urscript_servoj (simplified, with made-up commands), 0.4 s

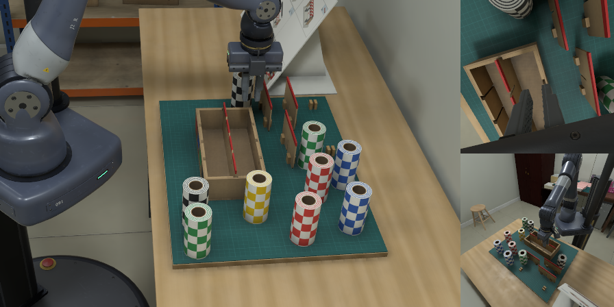R joints -53 35 80 0 65 -81, 342 382 1005, 0 0 -100, 71 70 0, 15. Torso joints 528. Base. Camera 1031 -662 1861, -44 63 -63, 79 61 6
servoj([-0.9330, 0.6066, 1.4031, 0.0012, 1.1351, -1.4148])
rq_move(219)
set_torso([0.528])
set_base([0.000, 0.000, 0.0000])

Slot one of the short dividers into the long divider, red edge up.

servoj([-1.0436, 0.7847, 1.1761, 0.0066, 1.1751, -1.3149])
set_base([0.000, 0.000, 0.0002])
